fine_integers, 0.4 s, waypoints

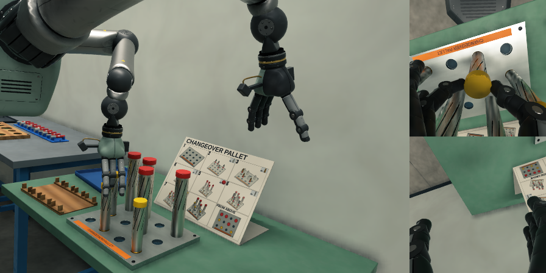R 563 -426 425, 35 0 -94, 1 100 0, 126, tips 0 -75 145, 23 74 147, 0 74 147, -23 74 147. L 312 -6 169, -2 0 -100, 10 100 -1, 30, tips 0 25 144, 23 -78 145, 0 -23 145, -23 -77 145. Base. Camera -34 -964 524, 57 80 -18, 82 -56 12
56254,-42600,42501,94,27862,47,12610,0,-7533,14508,2303,7366,14673,0,7366,14673,-2303,7366,14673,31194,-575,16863,-1523,-31179,74,2982,0,2471,14388,2303,-7778,14538,0,-2281,14542,-2303,-7735,14493,0,0,0

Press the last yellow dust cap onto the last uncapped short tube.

56243,-42604,42535,93,27856,47,12610,0,-7528,14510,2303,7361,14675,0,7361,14675,-2303,7361,14675,31195,-611,16899,-1530,-31173,74,3169,0,2582,14389,2303,-7744,14553,0,-2399,14507,-2303,-7821,14480,-6,-26,-4
